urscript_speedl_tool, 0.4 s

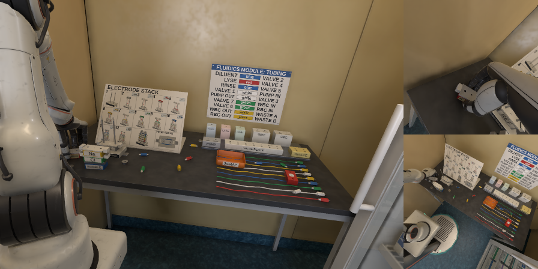R -523 474 808, -4 100 6, -34 -7 94, 35, tips 21 43 178, 30 99 181, 5 100 182, -17 122 173, -39 124 156. Base. Camera 500, 3 39 92, 100 -9 0

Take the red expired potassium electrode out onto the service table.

speedl(in_tool([0.000, 0.000, 0.000, 0.00, 0.00, -0.02]), a=5)
rq_move(192)
set_thumb([0.002, -0.034, 0.009])
set_index([0.001, 0.016, 0.002])
set_middle([-0.002, 0.023, 0.006])
set_ring([0.000, 0.000, 0.000])
set_little([0.000, 0.000, 0.000])
set_base([0.000, 0.000, 0.000])
